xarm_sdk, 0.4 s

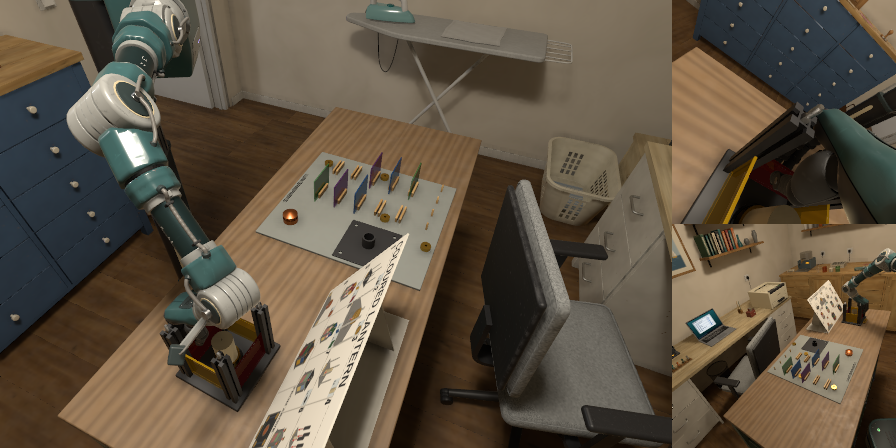R 119 -667 79, -4 3 -100, -83 56 5, 2, tips 14 36 124, 23 53 126, 5 53 126, -10 38 62, -22 41 51. Base. Camera 328 -1082 769, 10 71 -70, 99 -13 2
arm.set_servo_cartesian([118.7, -667.1, 79.5, 177.4, 0.2, -124.0])
arm.set_gripper_position(19)
arm.move_thumb(14.4, 35.9, 124.0)
arm.move_index(22.9, 53.0, 126.1)
arm.move_middle(5.4, 53.2, 125.8)
arm.move_ring(-9.6, 37.6, 61.6)
arm.move_little(-21.5, 41.2, 51.4)
base.move(0.0, 0.0, 0.0)

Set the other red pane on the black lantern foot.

arm.set_servo_cartesian([118.5, -667.0, 120.6, 177.4, 0.2, -124.1])
arm.set_gripper_position(193)
arm.move_thumb(14.3, 24.9, 124.0)
arm.move_index(22.9, 68.0, 126.0)
arm.move_middle(5.4, 66.3, 124.8)
arm.move_ring(-9.7, 38.3, 61.6)
arm.move_little(-21.5, 40.2, 55.4)
